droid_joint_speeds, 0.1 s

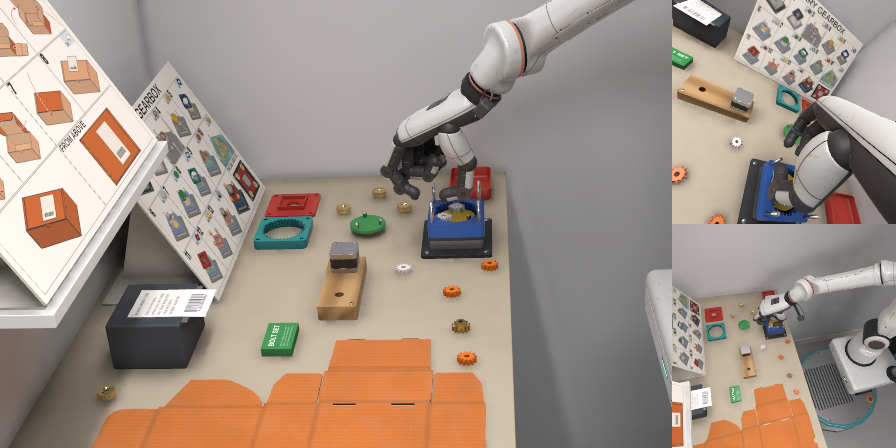R joints 31 -5 130 20 24 -42, 512 -207 892, 2 0 -100, 96 -29 1, 17, tips 24 40 154, 25 93 156, 9 62 105, -14 57 94, -30 55 84. Torso joints 405. Base. Camera 423 1433 1677, 13 -89 -44, -99 -11 -9

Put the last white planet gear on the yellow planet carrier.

[-0.25, -0.01, 0.01, -1.05, -0.14, 1.53, 0.88, 0.000, 0.000, 0.000, 0.000, 0.000, 0.000, 0.000, 0.000, 0.000, 0.000, 0.000, 0.000, 0.000, 0.000, 0.000, 0.000, 0.000, 0.000, 0.00]
